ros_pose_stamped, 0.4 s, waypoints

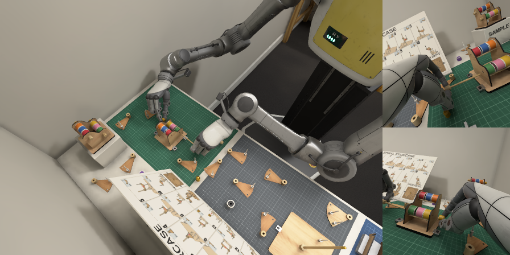R 649 -269 43, 34 63 -70, 79 20 57, 1, tips 16 38 135, 17 62 136, 7 47 75, -11 44 67. L 605 -85 32, 39 -13 -91, -90 -25 -35, 0, tips 18 -39 122, 19 -63 124, 7 -48 72, -11 -44 64. Base. Camera 773 181 737, -24 -43 -87, -84 55 -4
right_pose: {position: {x: 0.6490, y: -0.2686, z: 0.0431}, orientation: {x: -0.497, y: -0.775, z: -0.388, w: 0.029}}
right_gripper: {position: 0.0006}
right_thumb: {thumb_x: 0.0164, thumb_y: 0.0376, thumb_z: 0.1349}
right_index: {index_x: 0.0171, index_y: 0.0615, index_z: 0.1363}
right_middle: {middle_x: 0.0070, middle_y: 0.0474, middle_z: 0.0750}
right_ring: {ring_x: -0.0110, ring_y: 0.0439, ring_z: 0.0665}
left_pose: {position: {x: 0.6050, y: -0.0850, z: 0.0316}, orientation: {x: -0.765, y: 0.608, z: -0.199, w: 0.071}}
left_gripper: {position: 0.0003}
left_thumb: {thumb_x: 0.0177, thumb_y: -0.0386, thumb_z: 0.1222}
left_index: {index_x: 0.0193, index_y: -0.0625, index_z: 0.1235}
left_middle: {middle_x: 0.0070, middle_y: -0.0479, middle_z: 0.0718}
left_ring: {ring_x: -0.0109, ring_y: -0.0445, ring_z: 0.0636}
base: {forward: 0.0000, left: 0.0000, turn_left: 0.000}

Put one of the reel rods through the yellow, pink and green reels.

right_pose: {position: {x: 0.6491, y: -0.2696, z: 0.0429}, orientation: {x: -0.497, y: -0.775, z: -0.388, w: 0.029}}
right_gripper: {position: 0.0000}
right_thumb: {thumb_x: 0.0174, thumb_y: 0.0426, thumb_z: 0.1337}
right_index: {index_x: 0.0176, index_y: 0.0564, index_z: 0.1348}
right_middle: {middle_x: 0.0070, middle_y: 0.0474, middle_z: 0.0751}
right_ring: {ring_x: -0.0110, ring_y: 0.0438, ring_z: 0.0665}
left_pose: {position: {x: 0.6050, y: -0.0875, z: 0.0319}, orientation: {x: -0.766, y: 0.604, z: -0.213, w: 0.060}}
left_gripper: {position: 0.0000}
left_thumb: {thumb_x: 0.0175, thumb_y: -0.0417, thumb_z: 0.1206}
left_index: {index_x: 0.0193, index_y: -0.0591, index_z: 0.1218}
left_middle: {middle_x: 0.0069, middle_y: -0.0468, middle_z: 0.0731}
left_ring: {ring_x: -0.0109, ring_y: -0.0445, ring_z: 0.0635}
base: {forward: -0.0002, left: -0.0004, turn_left: -0.001}
